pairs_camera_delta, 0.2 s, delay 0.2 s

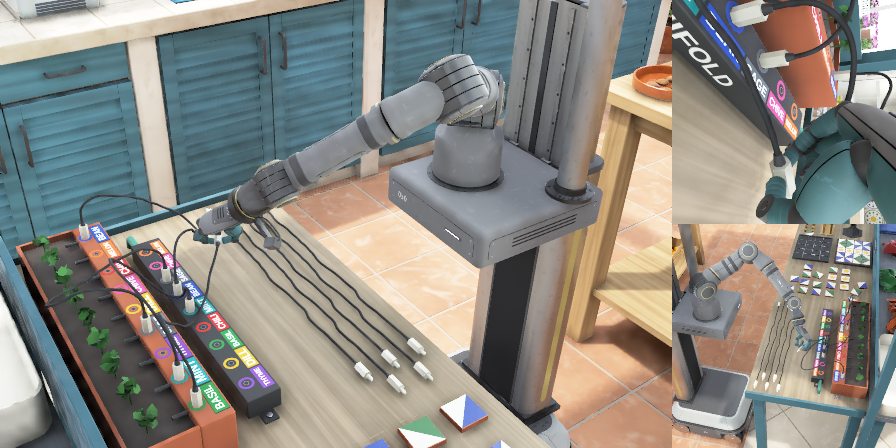R -212 32 1371, -7 44 90, -100 3 -9, 2, tips 15 28 90, 15 49 91, 6 37 56. Base. Camera 841, 0 -84 -54

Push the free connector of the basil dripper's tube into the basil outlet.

position x=+5 y=-46 z=-80 rotation rx=-21.0 ry=+2.0 rz=+1.3 grip=-2 thumb thumb_x=+0 thumb_y=+6 thumb_z=-3 index index_x=+1 index_y=-6 index_z=-3 middle middle_x=+0 middle_y=+1 middle_z=-4
